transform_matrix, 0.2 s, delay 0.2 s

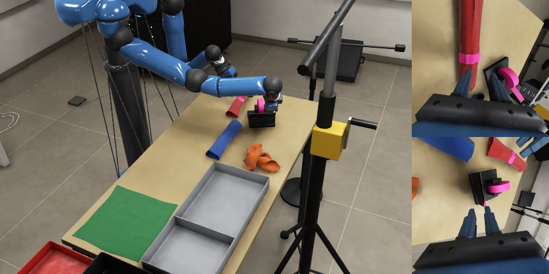R 674 -21 143, -22 50 -84, -40 74 54, 22. L 450 130 89, 53 0 -85, 85 0 53, 40. Base. Camera 1190 -1476 1165, -40 69 -60, 89 46 -6
right matrix: -0.889 -0.400 -0.225 0.674 -0.457 0.738 0.496 -0.021 -0.032 0.543 -0.839 0.143; gripper: 0.022
left matrix: -0.002 0.851 0.526 0.450 1.000 0.000 0.003 0.130 0.002 0.526 -0.851 0.089; gripper: 0.040
base: 0.000 0.000 0.000

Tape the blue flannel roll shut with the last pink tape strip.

right matrix: -0.885 -0.365 -0.288 0.674 -0.465 0.697 0.546 -0.011 0.001 0.618 -0.787 0.144
left matrix: -0.002 0.851 0.525 0.450 1.000 0.000 0.003 0.130 0.002 0.525 -0.851 0.089
